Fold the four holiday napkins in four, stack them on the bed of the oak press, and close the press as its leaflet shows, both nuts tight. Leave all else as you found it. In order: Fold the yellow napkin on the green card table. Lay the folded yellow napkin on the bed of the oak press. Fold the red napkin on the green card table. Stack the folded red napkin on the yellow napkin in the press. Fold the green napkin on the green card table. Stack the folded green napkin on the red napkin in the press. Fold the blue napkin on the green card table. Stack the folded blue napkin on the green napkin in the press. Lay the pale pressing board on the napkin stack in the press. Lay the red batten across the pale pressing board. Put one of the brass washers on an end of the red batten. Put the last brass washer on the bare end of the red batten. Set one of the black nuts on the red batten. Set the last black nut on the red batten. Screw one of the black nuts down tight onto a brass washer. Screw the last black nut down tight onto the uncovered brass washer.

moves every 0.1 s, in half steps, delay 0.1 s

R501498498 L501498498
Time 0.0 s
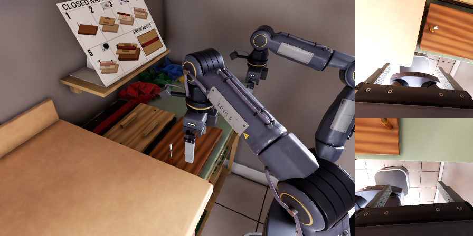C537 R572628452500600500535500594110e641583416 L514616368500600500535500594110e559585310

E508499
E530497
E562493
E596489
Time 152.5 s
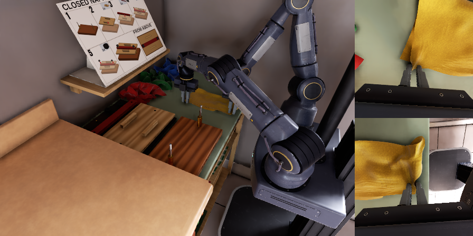C537 R568672484499600501590501456010e611548491 L512672506500600500590500456012e541593436

hold
hold
L497502500500500500495
hold
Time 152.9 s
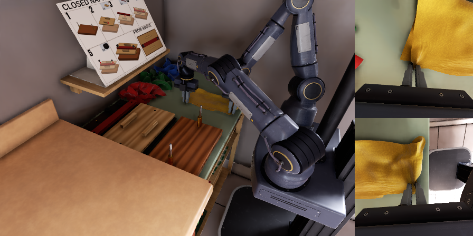C537 R567671484498600501590502456008e611548492 L512672506501600500590499456002e541593436

hold
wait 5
L496502498501498504500
hold
hold
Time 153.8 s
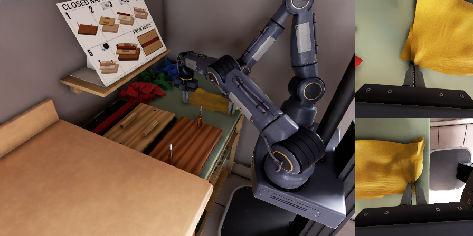C537 R567671484498600501590502456008e611548492 L512672506501600500590499456002e541593436

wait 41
R506504498
hold
hold
hold
L494500499
R508502497
L494498499
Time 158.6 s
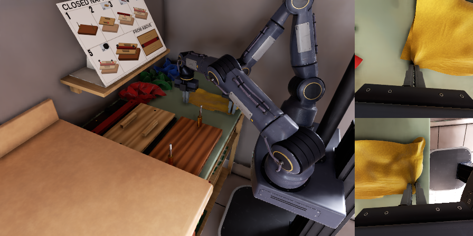C537 R567671484498600501590502456008e611548492 L512672506501600500590499456002e541593436

R508500497
L494496499
R508496497 L497492500
R507482499 L498478501
R508466501 L501460504
R508456504 L502452506
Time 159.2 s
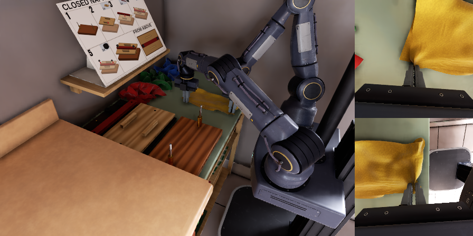C537 R567670484499600501590502456006e613547492 L512670506501600500590499456002e541592436

R506452505 L502450506
R505454504 L502452506
R505456504 L504454505
R506470501 L502468503
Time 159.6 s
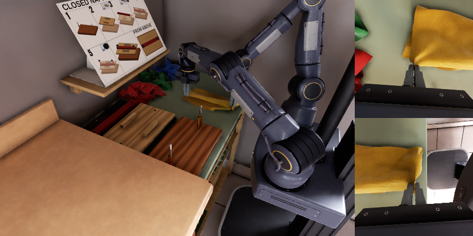C537 R568661486499600501590501456006e623545492 L513661507500600500590500456002e543590436

L500486500
hold
hold
hold
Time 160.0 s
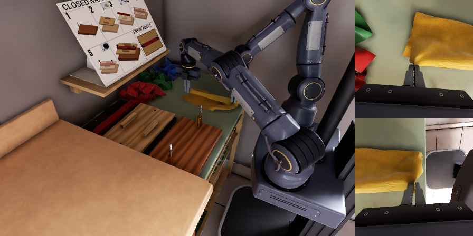C537 R568657486499600501590501456006e626545492 L513657508500600500590500456002e544589436

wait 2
R511470514501486502500 L502468496507488502500
R520440532504474505500 L505438494511474501500
R523426540505468506500 L508420491514468502500
R523428540506468505495 L508424491514468502500
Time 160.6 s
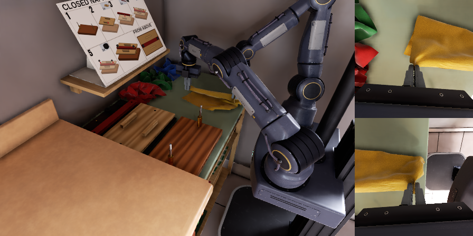C537 R570651490497600501593503464005e634545492 L514651507500600503593502464002e544584433

R521428540505468504500 L505424491515468503500
R521430540505468504500 L505428491512468503500
R519440541507468502500 L507436487511466504500
R516452543508468504500 L514448482510464503500
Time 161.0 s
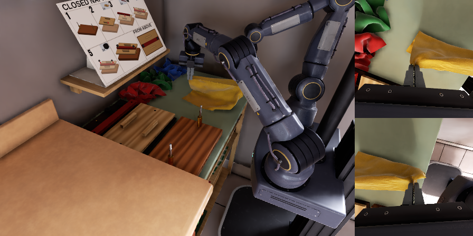C537 R574636499492600504599509487002e650546490 L516636506497599513599505486002e547573426

R513458543510468503500 L516452478510464503500
R511456544510468503500 L518454478508466504500
R509456544510468503500 L521454478507466502500
R508456547508468504500 L521454478507466502500
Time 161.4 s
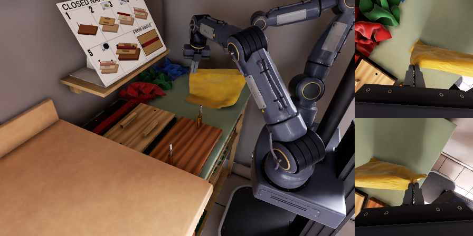C537 R576627508487599507599512511002e658547489 L519627502491598517599507510002e552563419

R509456544509468505500 L521454478508468501500
R509456544509468505500 L523456477508468501500
R509456544511468504500 L522456476507466502500
R509460541510470503500 L518458478507468502500
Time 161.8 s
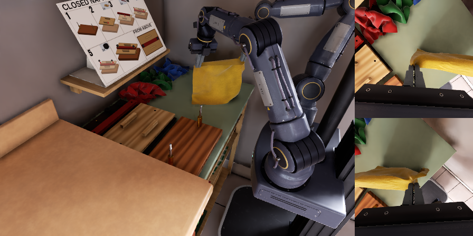C537 R578617518481598510593514534002e662548487 L524617498486597520594506534002e558556413

R507474525506480501500 L511474484504480502500
L500490490
L494498495498498501500
hold
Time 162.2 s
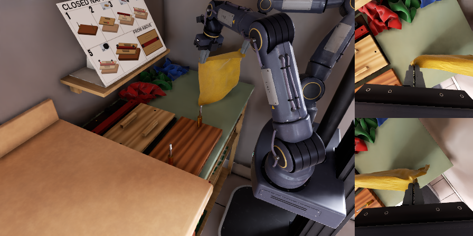C537 R578612524478597510586515548002e663549487 L527612496483596521588505548002e562553409

R506500498
hold
hold
hold
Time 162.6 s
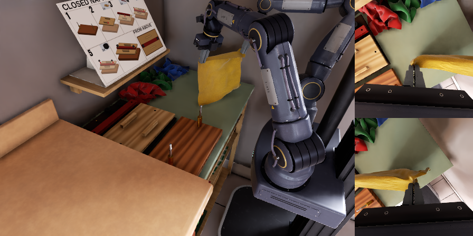C537 R578612524478597510586515548002e663549487 L527612496483596521588505547002e562553409

hold
hold
hold
hold
